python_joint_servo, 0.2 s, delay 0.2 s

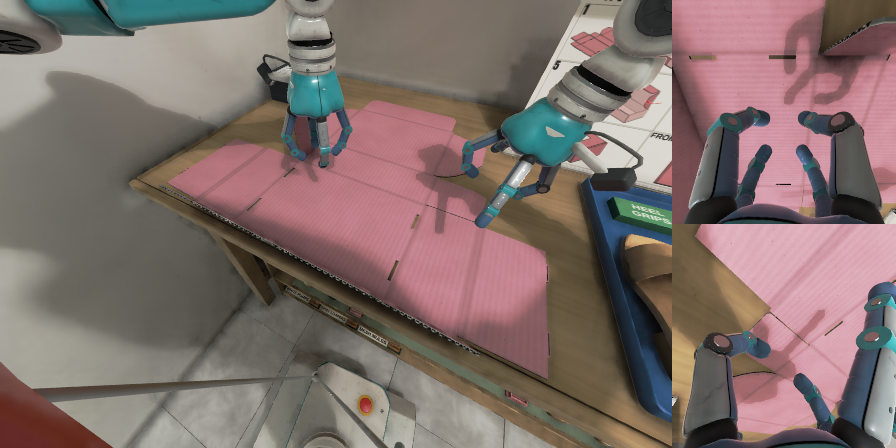R joints 50 24 -49 82 59 -84 -30, 484 -85 70, 3 24 -97, 12 96 24, 38, tips 0 -27 111, 96 0 108, 0 24 109, -96 0 108. L joints 50 38 -55 93 61 -92 -86, 457 189 77, -1 0 -100, 79 61 -1, 45, tips 0 29 123, 29 0 123, 0 -29 123, -29 0 123. Torso joints 479. Base. Head 22 51. Camera 147 29 306, 58 24 -78, 38 -93 0
right.servo_j([0.864, 0.424, -0.855, 1.433, 1.031, -1.471, -0.524])
right.gripper.move(0.038)
right.move_thumb(0.000, -0.027, 0.111)
right.move_index(0.096, 0.000, 0.108)
right.move_middle(0.000, 0.024, 0.109)
right.move_ring(-0.096, 0.000, 0.108)
left.servo_j([0.872, 0.656, -0.953, 1.629, 1.073, -1.614, -1.497])
left.gripper.move(0.045)
left.move_thumb(0.000, 0.029, 0.123)
left.move_index(0.029, 0.000, 0.123)
left.move_middle(0.000, -0.029, 0.123)
left.move_ring(-0.029, 0.000, 0.123)
torso.move(0.479)
base.move(0.000, 0.000, 0.000)
head.move(0.389, 0.894)

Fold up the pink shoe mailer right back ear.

right.servo_j([0.855, 0.420, -0.861, 1.394, 1.025, -1.443, -0.556])
right.gripper.move(0.044)
right.move_thumb(0.000, -0.029, 0.111)
right.move_index(0.096, 0.000, 0.109)
right.move_middle(0.000, 0.029, 0.111)
right.move_ring(-0.096, 0.000, 0.109)
left.servo_j([0.855, 0.644, -0.970, 1.601, 1.050, -1.581, -1.510])
left.gripper.move(0.046)
left.move_thumb(0.000, 0.030, 0.123)
left.move_index(0.030, 0.000, 0.123)
left.move_middle(0.000, -0.030, 0.123)
left.move_ring(-0.030, 0.000, 0.123)
head.move(0.386, 0.894)
